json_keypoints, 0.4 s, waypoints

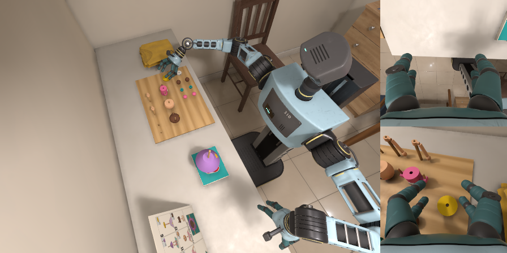R 473 -590 72, 80 19 -57, 23 -97 -1, 64, tips 19 -40 131, 19 40 131, -19 40 131, -19 -40 131. L 377 360 211, 0 0 -100, 0 -100 0, 112, tips 19 66 131, 19 -66 131, -19 -66 131, -19 66 131. Base. Camera 635 244 945, -16 -43 -89, -92 39 -2
{"right": {"points": [377.6, -613.5, 141.1, 463.6, -549.1, 72.9, 482.9, -631.4, 72.0], "thumb": [18.6, -40.4, 131.1], "index": [18.6, 40.3, 131.1], "middle": [-18.6, 39.7, 131.1], "ring": [-18.6, -39.8, 131.0]}, "left": {"points": [377.1, 360.3, 331.2, 377.0, 294.5, 211.1, 377.0, 426.2, 211.2], "thumb": [18.6, 66.1, 131.0], "index": [18.6, -66.1, 131.0], "middle": [-18.6, -66.1, 131.0], "ring": [-18.6, 66.1, 131.0]}, "base": [0.0, 0.0, 0.000]}

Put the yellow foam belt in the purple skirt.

{"right": {"points": [376.2, -624.5, 122.1, 462.5, -560.6, 53.7, 481.6, -643.3, 53.2], "thumb": [18.6, -40.7, 131.1], "index": [18.6, 40.8, 131.1], "middle": [-18.6, 39.4, 131.1], "ring": [-18.6, -39.5, 131.0]}, "left": {"points": [377.2, 360.3, 331.2, 376.9, 294.5, 211.1, 376.9, 426.2, 211.2]}, "base": [-0.1, -0.1, 0.000]}
